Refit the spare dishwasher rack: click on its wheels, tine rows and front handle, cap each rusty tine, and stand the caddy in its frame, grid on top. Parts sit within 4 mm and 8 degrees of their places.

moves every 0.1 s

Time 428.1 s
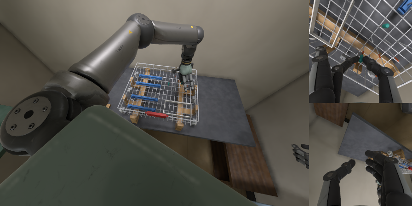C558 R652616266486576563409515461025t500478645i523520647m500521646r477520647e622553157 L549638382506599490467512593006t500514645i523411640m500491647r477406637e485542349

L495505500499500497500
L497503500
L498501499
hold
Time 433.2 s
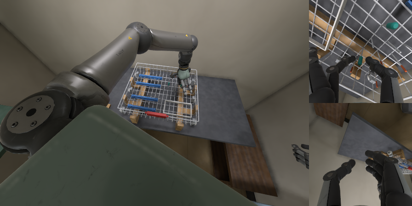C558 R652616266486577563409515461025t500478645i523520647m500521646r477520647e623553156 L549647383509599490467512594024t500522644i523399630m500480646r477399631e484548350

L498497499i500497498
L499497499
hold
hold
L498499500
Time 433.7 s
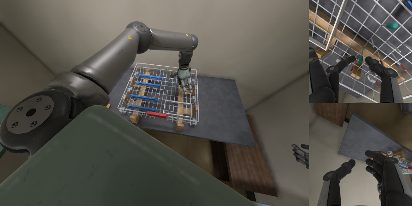C558 R652616266486577563409515461025t500478645i523520647m500521646r477520647e622553156 L549646383509599490467512594023t500521645i523397629m500480646r477399630e483548350

hold
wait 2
L499497499500500502500
L500495498500500503500
L501495498501501504500
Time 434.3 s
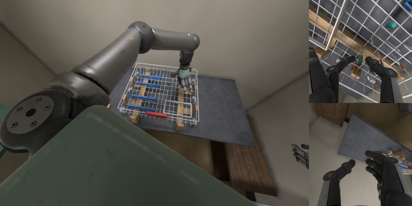C558 R652616266486577563409515461025t500478645i523520647m500521646r477520647e623553156 L549646382507599490467511594023t500521645i523397629m500480646r477399630e486547349

L500495498501501504500
L499496498500500502500
hold
hold
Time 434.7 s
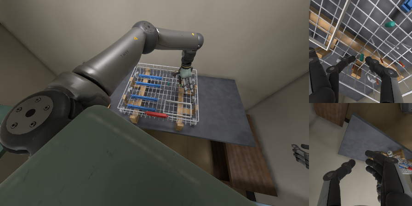C558 R652616266486576563409515461025t500478645i523520647m500521646r477520647e622553157 L549644382503600491467510594023t500521645i523397629m500480646r477399630e489547348

Lt500499500m500501500
Lt500496500m500504500
hold
Lt500496500m500504500
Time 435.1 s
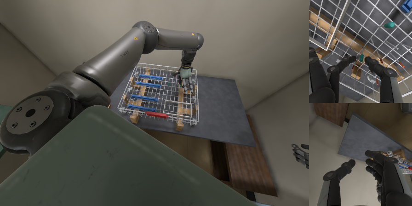C558 R652616266486577563409515461025t500478645i523520647m500521646r477520647e623553156 L549644382503600491467510594019t500519645i523397629m500483646r477399630e489547348

Lt500496500m500504500
Lt500496500m500504500
Lt500496500m500504500
Lt500496500m500504500
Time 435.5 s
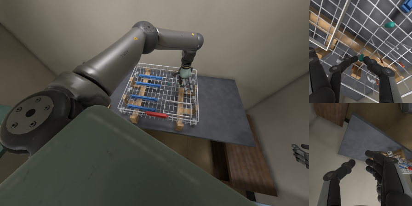C558 R652616266486577563409515461025t500478645i523520647m500521646r477520647e622553156 L549644382503600491467510594011t500515645i523397629m500487646r477399630e489547348

Lt500501500m500504500
Lm500505500
Lm500505500
Lt500492498i500501501m500510496
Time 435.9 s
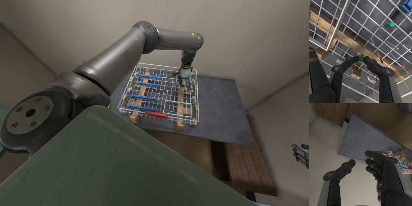C558 R652616266486577563409515461025t500478645i523520647m500521646r477520647e622553156 L549644382503600491467510594008t500516645i523397629m500491647r477399630e489547348

Lt500476489i500503503m500529482r500502501
Lt500464478i500506505m500543463r500505504
Lt500463474i500507506m500546457r500507506
Lt500464475i500507505m500546458r500506505
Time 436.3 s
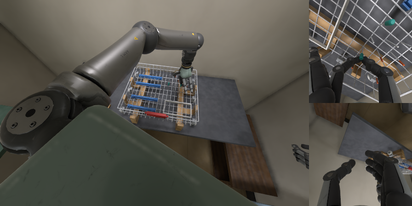C558 R652616266486577563409515461025t500478645i523520647m500521646r477520647e622553156 L550644382504600491467510594000t500507642i523402633m500500642r477405636e489547347

Lt500470478i500506505m500540463r500504503
Lt500470479i500507505r500504502
Lt500505503i500491493m500493504r500490491
Lt500502503m500497504
